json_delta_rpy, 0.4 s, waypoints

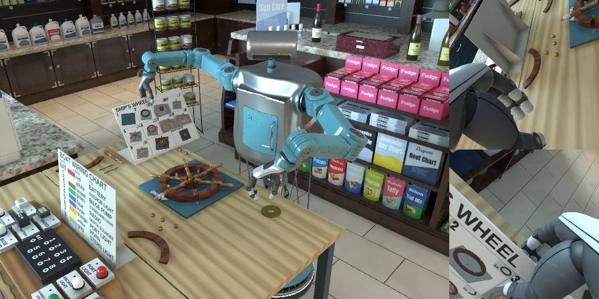R 267 -639 246, 0 36 -93, 1 -93 -36, 31, tips 14 24 124, 21 71 125, 4 70 125. L 539 379 264, 0 0 -100, -59 81 0, 30, tips 15 -24 124, 21 -69 125, 4 -70 125. Base. Camera 1361 1059 991, -61 -64 -47, -71 70 -3

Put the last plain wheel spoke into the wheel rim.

{"right": {"position": {"x": -0.9, "y": -10.0, "z": 10.9}, "thumb": {"thumb_x": 1.0, "thumb_y": -1.0, "thumb_z": 0.0}, "index": {"index_x": -0.2, "index_y": -0.7, "index_z": 0.1}, "middle": {"middle_x": 0.0, "middle_y": 0.5, "middle_z": 0.0}}, "left": {"position": {"x": -0.1, "y": 0.0, "z": -0.1}, "thumb": {"thumb_x": 0.0, "thumb_y": -0.1, "thumb_z": 0.0}, "index": {"index_x": 0.0, "index_y": -0.1, "index_z": 0.0}, "middle": {"middle_x": 0.0, "middle_y": 0.5, "middle_z": -0.1}}}
